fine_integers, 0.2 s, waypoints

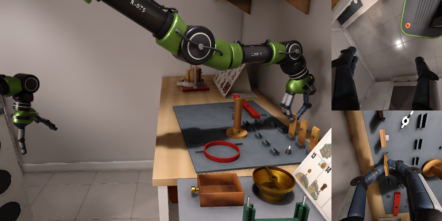R 620 -678 984, -2 3 -100, -58 81 3, 5, tips 0 -12 146, 12 9 148, -12 11 147. L 191 220 885, 30 0 -95, -95 0 -30, 126, tips 0 75 145, 12 -74 147, -12 -74 147. Base. Camera -323 -714 1339, 80 49 -36, 51 -86 -4
62005,-67848,98387,9625,-29779,-516,475,0,-1191,14624,1152,925,14762,-1151,1063,14721,19086,22001,88530,-20545,20606,-3106,12610,0,7515,14545,1152,-7405,14655,-1151,-7405,14655,0,0,0

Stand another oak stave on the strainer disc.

62005,-67848,98387,9770,-29761,-579,0,0,-23,14075,1151,75,14316,-1152,306,14320,19127,22006,88458,-20517,20513,-3169,12610,0,7519,14543,1152,-7410,14652,-1152,-7410,14652,-13,-17,1
